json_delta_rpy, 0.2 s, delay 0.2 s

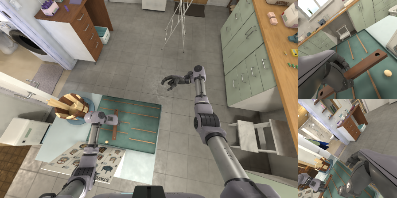R 576 -119 329, -55 78 -31, 82 43 -37, 64, tips 14 7 124, 24 86 125, 5 86 126, -11 40 66, -27 38 59. L 338 275 117, -3 9 -100, -5 99 9, 23, tips 15 -28 124, 22 -66 125, 5 -66 125, -12 -41 58, -27 -38 54. Base. Head 0 69. Camera 216 0 999, 36 0 -93, 0 -100 0

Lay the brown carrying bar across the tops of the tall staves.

{"left": {"position": {"x": 27.7, "y": 39.0, "z": 34.3}, "rotation": {"roll": 1.4, "pitch": -0.1, "yaw": 7.2}, "grip": 0.08, "thumb": {"thumb_x": 0.0, "thumb_y": 2.3, "thumb_z": 1.2}, "index": {"index_x": 0.0, "index_y": -0.9, "index_z": 0.2}, "middle": {"middle_x": 0.0, "middle_y": -1.0, "middle_z": 0.2}, "ring": {"ring_x": -0.1, "ring_y": -0.7, "ring_z": -1.2}, "little": {"little_x": -0.1, "little_y": -0.5, "little_z": -1.3}}}
